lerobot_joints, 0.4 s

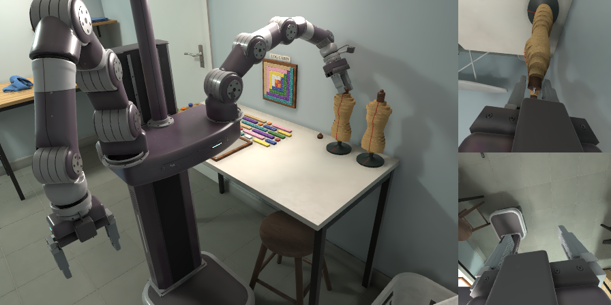R joints 41 17 12 119 0 32 -41, 306 -399 1006, 0 0 -100, 0 -100 0, 94. L joints 89 51 15 47 -143 -74 -109, 202 719 1041, 58 -7 -81, 13 99 1, 36. Torso joints 743. Base. Camera 888 -491 1514, -67 56 -49, 66 75 -6
{"right_j1.pos": 40.7, "right_j2.pos": 16.9, "right_j3.pos": 11.8, "right_j4.pos": 119.4, "right_j5.pos": 0.0, "right_j6.pos": 31.9, "right_j7.pos": -40.7, "right_grip.pos": 100, "left_j1.pos": 88.6, "left_j2.pos": 50.8, "left_j3.pos": 15.1, "left_j4.pos": 47.3, "left_j5.pos": -143.1, "left_j6.pos": -74.2, "left_j7.pos": -109.1, "left_grip.pos": 38, "t1.pos": 743.1, "forward.pos": 0.0, "left.pos": 0.0, "turn_left.pos": 0.0}

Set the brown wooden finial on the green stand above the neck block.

{"right_j1.pos": 40.8, "right_j2.pos": 16.9, "right_j3.pos": 11.8, "right_j4.pos": 119.4, "right_j5.pos": 0.0, "right_j6.pos": 31.9, "right_j7.pos": -40.8, "right_grip.pos": 100, "left_j1.pos": 91.2, "left_j2.pos": 49.3, "left_j3.pos": 13.7, "left_j4.pos": 47.4, "left_j5.pos": -142.7, "left_j6.pos": -77.3, "left_j7.pos": -106.4, "left_grip.pos": 38, "t1.pos": 743.2, "forward.pos": -0.2, "left.pos": 0.0, "turn_left.pos": 0.0}
